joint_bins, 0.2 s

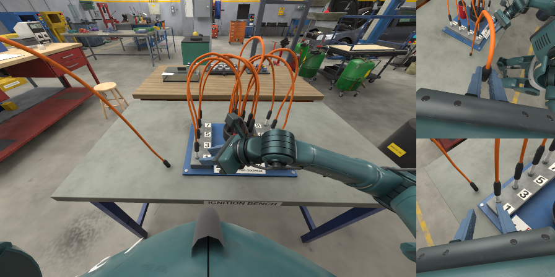R joints 55 42 -65 134 -131 60 28, 391 1 129, 41 68 -61, 85 -53 -1, 40. L joints 129 93 -82 100 -38 105 -38, 300 373 389, 20 -72 -67, -96 -29 2, 15. Torso joints 329. Base. Head 0 43. Camera 112 0 462, 73 0 -68, 0 -100 0

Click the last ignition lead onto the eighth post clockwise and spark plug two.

136 80 116 115 105 169 158 92 125 123 131 102 118 140 119 0 128 128 128 128 128 128
